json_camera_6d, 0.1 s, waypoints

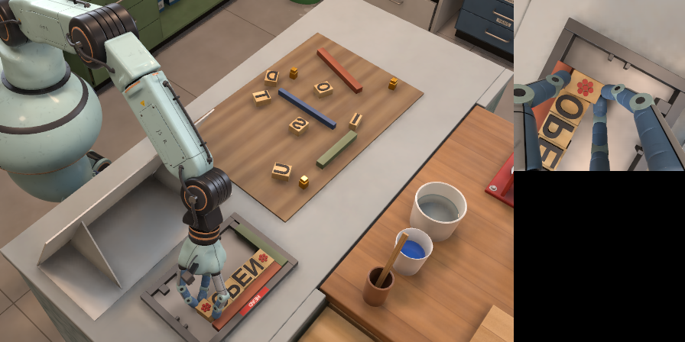R -116 264 1170, -9 91 42, -73 -34 59, 30, tips 0 -47 147, 8 6 148, -9 6 147. Base. Camera 1116, 1 -62 -79
{"arm": {"position": [-0.116, 0.264, 1.170], "rotation": [-0.679, 0.251, -0.690, -0.729, -0.342, 0.593], "gripper": 0.030, "thumb": [0.000, -0.047, 0.147], "index": [0.008, 0.006, 0.148], "middle": [-0.009, 0.006, 0.147]}, "base": [0.000, 0.000, 0.000]}

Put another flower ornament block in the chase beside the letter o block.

{"arm": {"position": [-0.114, 0.264, 1.173], "rotation": [-0.679, 0.252, -0.690, -0.729, -0.341, 0.593], "gripper": 0.015, "thumb": [0.000, -0.036, 0.146], "index": [0.009, 0.000, 0.147], "middle": [-0.010, 0.000, 0.146]}, "base": [0.001, 0.000, 0.000]}
